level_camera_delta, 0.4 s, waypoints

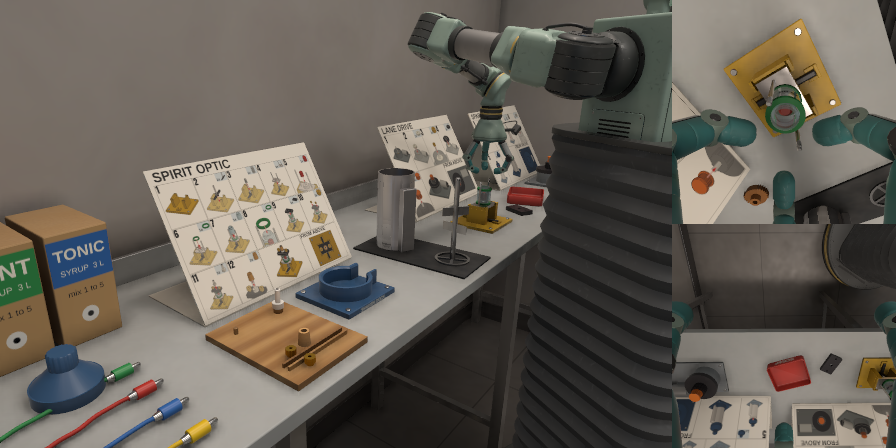R 868 86 1432, 0 100 0, -94 0 -33, 142, tips 0 -82 147, 71 41 147, -71 41 147. L 419 306 1371, 0 100 1, 76 0 -65, 46, tips 0 31 133, 27 -15 133, -27 -15 133. Base. Camera 458, 0 32 95, 100 1 0

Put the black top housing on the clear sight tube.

R500500500 L500497500500500500502t500502502i502499502m498499502 B500500500
